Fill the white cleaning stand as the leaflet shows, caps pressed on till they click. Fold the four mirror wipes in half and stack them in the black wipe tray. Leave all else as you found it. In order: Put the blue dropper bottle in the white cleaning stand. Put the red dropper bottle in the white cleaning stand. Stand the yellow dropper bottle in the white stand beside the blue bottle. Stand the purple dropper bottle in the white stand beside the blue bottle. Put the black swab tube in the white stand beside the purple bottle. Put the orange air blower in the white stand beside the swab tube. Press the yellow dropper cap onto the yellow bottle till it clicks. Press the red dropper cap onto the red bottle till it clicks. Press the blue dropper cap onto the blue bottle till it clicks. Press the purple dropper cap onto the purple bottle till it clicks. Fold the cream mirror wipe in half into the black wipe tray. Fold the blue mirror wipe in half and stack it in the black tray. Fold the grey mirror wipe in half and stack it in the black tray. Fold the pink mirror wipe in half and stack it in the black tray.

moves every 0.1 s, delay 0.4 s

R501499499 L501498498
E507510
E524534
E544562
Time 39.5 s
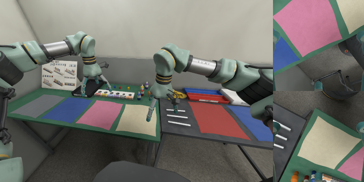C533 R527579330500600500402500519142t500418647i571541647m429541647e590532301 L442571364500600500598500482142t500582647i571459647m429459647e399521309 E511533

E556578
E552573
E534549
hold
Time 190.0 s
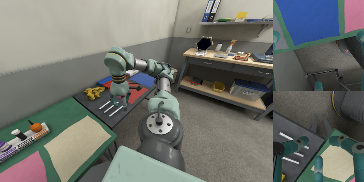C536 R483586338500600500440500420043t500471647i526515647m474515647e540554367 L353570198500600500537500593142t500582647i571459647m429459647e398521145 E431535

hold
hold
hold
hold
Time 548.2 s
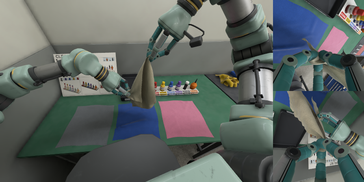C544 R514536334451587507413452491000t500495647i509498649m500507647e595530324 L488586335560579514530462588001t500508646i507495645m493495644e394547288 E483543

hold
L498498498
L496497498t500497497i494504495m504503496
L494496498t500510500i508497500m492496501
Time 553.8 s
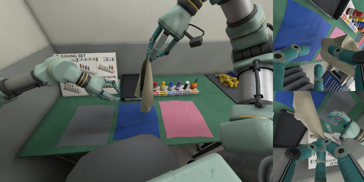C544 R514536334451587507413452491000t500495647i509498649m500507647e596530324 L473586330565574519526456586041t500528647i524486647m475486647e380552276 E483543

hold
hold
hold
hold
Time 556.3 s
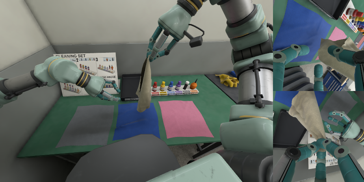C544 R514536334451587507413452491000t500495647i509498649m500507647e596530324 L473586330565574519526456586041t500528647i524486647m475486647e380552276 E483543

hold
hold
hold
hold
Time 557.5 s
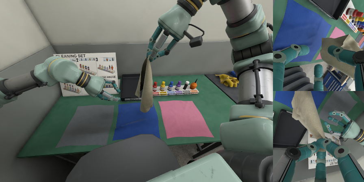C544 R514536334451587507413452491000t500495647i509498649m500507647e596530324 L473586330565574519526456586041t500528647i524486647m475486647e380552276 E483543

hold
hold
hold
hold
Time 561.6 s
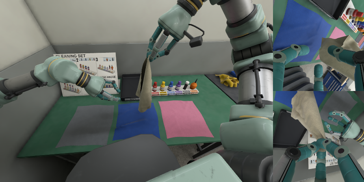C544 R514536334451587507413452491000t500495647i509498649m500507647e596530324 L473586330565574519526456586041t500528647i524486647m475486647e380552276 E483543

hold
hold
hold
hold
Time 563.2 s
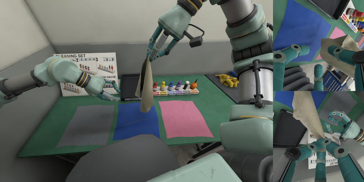C544 R514536334451587507413452491000t500495647i509498649m500507647e596530324 L473586330565574519526456586041t500528647i524486647m475486647e380552276 E483543

hold
R500498499499501500500 L501498498500499500500
R500498499498502500500 L501498497499497499500
R500498499497504500500 L502497495499495499500
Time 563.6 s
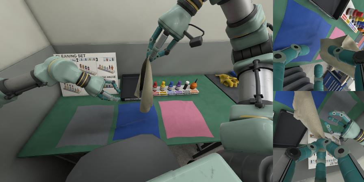C544 R514536334451587507413452491000t500495647i509498649m500507647e596530324 L473586330565574519526456586041t500528647i524486647m475486647e380552276 E483543

R500499499497506500500 L502497494499493498500
R499499500496507500500 L503496493499492498500
R499499500496508500500 L504496493498491498500
R499498500496508501500 L504496494498491498500
R500498500496508501500 L505496494498490498500
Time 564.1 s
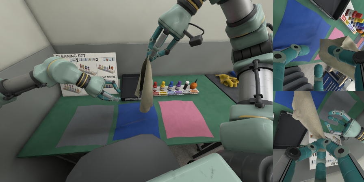C544 R514536334451587506413452496000t500495647i509498649m500507647e595530324 L474586329564574521521456587041t500528647i524486647m475486647e379552275 E483543

R500498500496508501500 L505496494498490498500
R500499501495509500500 L505496494498490498500
R499499500495509500500 L505496494498491498500
R499499500495508501500 L506497495498491498500
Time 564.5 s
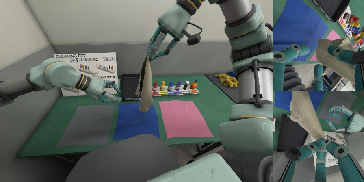C544 R514536335451587506413451507000t500495647i509498649m500507647e595530324 L475585327563572527510458590041t500528647i524486647m475486647e379552275 E483543

R499498500496508501500 L506497495498490498500
R500498501496508501500 L506497495498490498500
R500498501496508500500 L506497496498490498500
R500498500495508500500 L506497497498490498500
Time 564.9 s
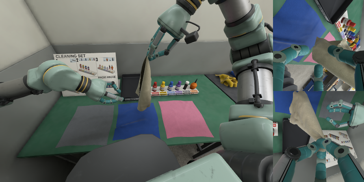C544 R513536335452587506415452519000t500495647i509498649m500507647e594530325 L477584326562572533498460592041t500528647i524486647m475486647e379551275 E483543

R499498500495508500500 L506498498498490498500
R499498500496509501500 L507498498498491498500
R499498500496509501500 L507498498499491498500
R499499500496508501500 L507498498500490499500e507495507
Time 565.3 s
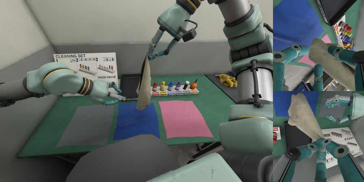C544 R514536336452587506417452530000t500495647i509498648m500507647e594530325 L479583325559571538485463592041t500528647i524486647m475486647e380550276 E483543

R500499500495508501500 L507499498501490499500
R499498501495508501500 L508499498501490499500
R499498501495509500500 L508499499501490499500
R499498501496509500500 L509498499501490499500
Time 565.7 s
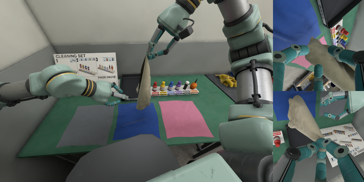C544 R513536337452587506421454541000t500495647i509498648m500507647e594530325 L481583325556571544474465590041t500528647i524486647m475486647e382550279 E483543

R499498500496508500500 L509498499501490499500
R499498500496508501500 L509498499501490499500
R499498500495508501500 L510498499502490499500
R499498501495509501500e493508506 L510498499502490500500
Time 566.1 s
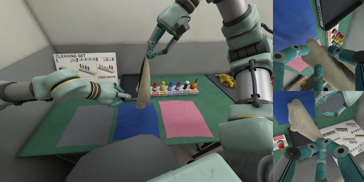C544 R513535337452588506427456552000t500495647i509498648m500507647e593530326 L484583325551569551463464586041t500528647i524486647m475486647e386548282 E483543

R499498501496509500500e485514512 L510499500501490499500
R499498501496509500500e481519515 L510499500501490499500
R499498501495508501500e481518514 L511499501501490499500
R499498500495508501500e484515511 L511498500502490499500
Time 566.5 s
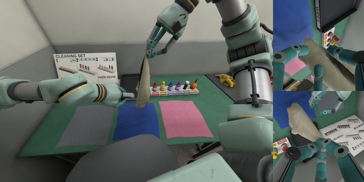C544 R513535338452587506433459561000t500495647i509498648m500507647e592531326 L487582326545568558452463580041t500528647i524486647m475486647e392547287 E483543

R499498500496508501500e485511509 L510498500502491499500
R499498499497507500500 L509498500501492499500
R499498499497505500500e491506505 L506499500501494500500
R499498499498503500500 L504499500500495500500
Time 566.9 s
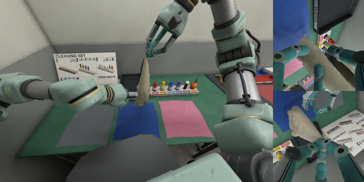C544 R513535339452587506440462570000t500495647i509498648m500507647e586536331 L491582327538567564442463573041t500528647i524486647m475486647e399544292 E483543

hold
hold
hold
hold
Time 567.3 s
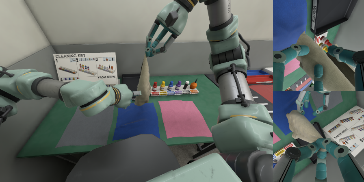C544 R513534339452587506445464576000t500495647i509498648m500507647e583538332 L494582327533566568436463567041t500528647i524486647m475486647e405541295 E483543

hold
hold
hold
hold
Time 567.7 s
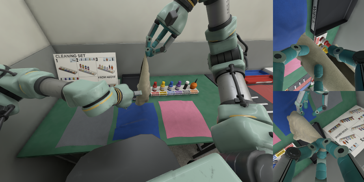C544 R513535339452587506445465576000t500495647i509498648m500507647e583539332 L494582327532566568435463567041t500528647i524486647m475486647e406541295 E483543

hold
hold
hold
hold
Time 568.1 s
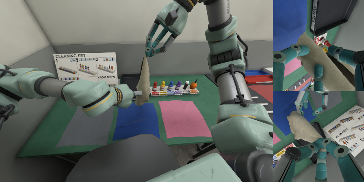C544 R513535339452587506445465576000t500495647i509498648m500507647e583539332 L494582327532566568435463567041t500528647i524486647m475486647e406541295 E483543

hold
hold
hold
hold
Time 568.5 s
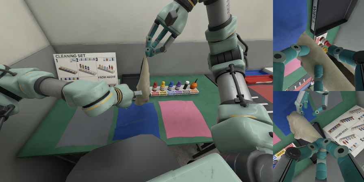C544 R513535339452587506445465576000t500495647i509498648m500507647e583539332 L494582327532566568435463567041t500528647i524486647m475486647e406541295 E483543

hold
hold
hold
hold
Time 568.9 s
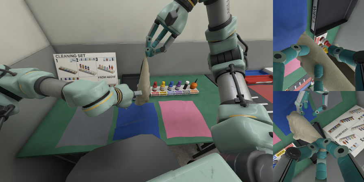C544 R513535339452587506445465576000t500495647i509498648m500507647e583539332 L494582327532566568435463567041t500528647i524486647m475486647e406541295 E483543

hold
L498498500501502500500m501501500
L496498501501504500500t500496499i495503498m505503498
L493498502500506500500t500498500i498501500m502501500
L491498503500507499500t500496499i495503498m505503498
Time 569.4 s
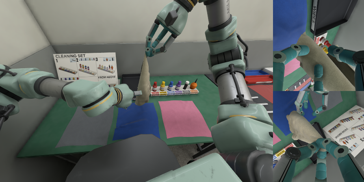C544 R513535339452587506445465576000t500495647i509498648m500507647e583539332 L494582327532566568435463567041t500528647i524486647m475486647e406541295 E483543

L491498504500509500500t500500501i501499501m499499501e476509488
L491498505500510500500i501499501
L492497506500511500500m498499501
L493498507500511500500t500501500
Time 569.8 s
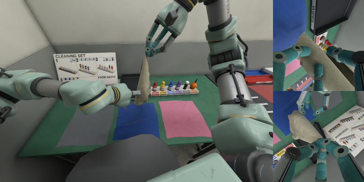C543 R514534340452587506446465576000t500495647i509498648m500507647e584538333 L494581329537566566440463571034t500526646i521488646m479488646e402543295 E483543

L495498508500511500500
L496498509500511499500
L498498509500511499500
L499499509500510500500
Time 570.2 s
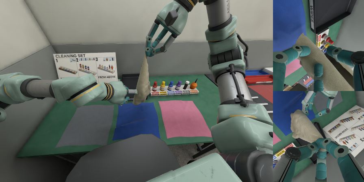C544 R513534339452587506445465576000t500495647i509498648m500507647e583538332 L490582330544566561449463578036t500526647i522487647m478487647e394546289 E483543

L500499510500510500500
L500499510500509500500
L501499511500509500500
L502499511501509500500
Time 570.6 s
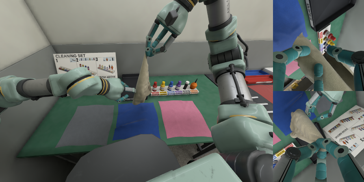C544 R513534339452587506445465576000t500495647i509498648m500507647e583538332 L489581334552566554460463584036t500527647i522487647m478487647e391549286 E483543

L503499511501509499500
L503499509501508499500e503501502
L503499507500506499500e503499502
L502499504500504500500e502501502
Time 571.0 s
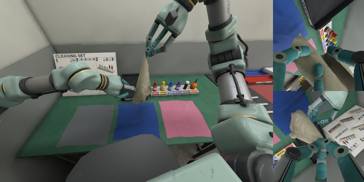C544 R513534339452587506445465576000t500495647i509498648m500507647e583538332 L490582338558566548470463588036t500527647i522487647m478487647e390551286 E483543

L501500502e502504502
L501499500e501501501
Le502500501
hold
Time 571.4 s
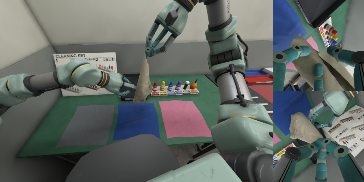C544 R513535339452587506445465576000t500495647i509498648m500507647e583539332 L491582341562566543477463590036t500527647i522487647m478487647e391551287 E483543

hold
hold
hold
hold
